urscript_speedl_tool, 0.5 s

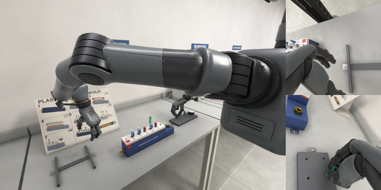R 253 444 884, 0 100 1, -100 0 7, 3, tips 17 39 122, 24 57 124, 6 60 124, -13 40 64. L -283 358 545, -38 90 22, -84 -44 31, 72, tips 17 -2 124, 28 -91 125, 6 -91 125, -13 -41 67. Base. Camera 491, -1 30 95, 100 2 0

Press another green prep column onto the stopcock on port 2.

speedl(in_tool([0.043, 0.036, -0.132, -0.17, -0.15, 0.00]), a=5) # right
rq_move(255) # right
set_thumb([0.000, 0.000, 0.000]) # right
set_index([0.000, 0.000, 0.000]) # right
set_middle([0.000, -0.002, -0.001]) # right
set_ring([0.000, 0.000, -0.009]) # right
speedl(in_tool([0.000, 0.000, 0.000, 0.00, 0.00, 0.00]), a=5) # left
rq_move(63) # left
set_thumb([0.000, 0.000, 0.000]) # left
set_index([0.000, 0.000, 0.000]) # left
set_middle([0.000, 0.000, 0.000]) # left
set_ring([0.000, 0.000, 0.000]) # left
set_base([0.000, 0.000, 0.000])
